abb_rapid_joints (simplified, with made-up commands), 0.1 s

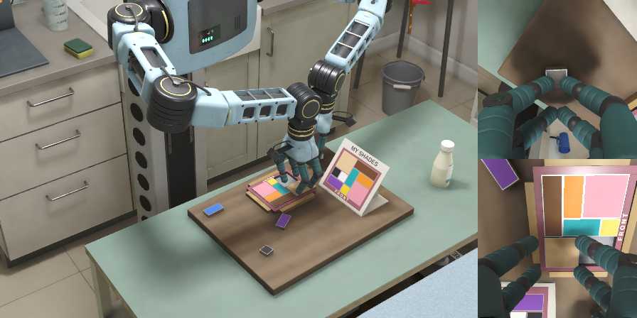R joints 83 27 -100 98 -99 78 81, 441 -58 66, 0 0 -100, -99 13 0, 35, tips 18 -26 131, 19 25 131, -19 26 131, -19 -26 131. L joints 87 34 -110 112 -95 69 21, 372 79 46, -8 -5 -100, 54 -84 0, 5, tips 18 10 132, 19 -11 132, -19 -7 132, -19 7 131. Torso joints 636. Base. Camera 1294 -1113 1154, -56 56 -61, 71 71 0
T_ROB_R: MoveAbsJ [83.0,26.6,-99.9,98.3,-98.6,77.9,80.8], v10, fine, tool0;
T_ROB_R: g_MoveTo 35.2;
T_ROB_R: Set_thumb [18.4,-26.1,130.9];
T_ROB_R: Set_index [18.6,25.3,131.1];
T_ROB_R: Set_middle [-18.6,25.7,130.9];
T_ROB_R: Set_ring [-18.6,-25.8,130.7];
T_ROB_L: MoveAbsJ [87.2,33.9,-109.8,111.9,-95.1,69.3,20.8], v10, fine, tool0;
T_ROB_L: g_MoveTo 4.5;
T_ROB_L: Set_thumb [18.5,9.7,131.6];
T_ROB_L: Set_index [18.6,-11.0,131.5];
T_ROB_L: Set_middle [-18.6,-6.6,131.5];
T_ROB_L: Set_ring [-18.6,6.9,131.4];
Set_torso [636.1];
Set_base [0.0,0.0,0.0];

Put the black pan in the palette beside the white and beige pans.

T_ROB_R: MoveAbsJ [84.3,32.0,-98.8,99.5,-97.1,77.9,74.4], v300, fine, tool0;
T_ROB_R: g_MoveTo 35.9;
T_ROB_R: Set_thumb [18.4,-26.0,131.0];
T_ROB_R: Set_index [18.6,25.3,131.2];
T_ROB_R: Set_middle [-18.6,26.2,130.8];
T_ROB_R: Set_ring [-18.6,-26.6,130.7];
T_ROB_L: MoveAbsJ [87.0,33.8,-109.9,111.7,-95.1,69.2,20.5], v10, fine, tool0;
T_ROB_L: g_MoveTo 0.6;
T_ROB_L: Set_thumb [18.5,-0.1,127.6];
T_ROB_L: Set_index [18.6,4.0,125.5];
T_ROB_L: Set_middle [-18.6,5.5,125.5];
T_ROB_L: Set_ring [-18.6,-4.1,125.3];
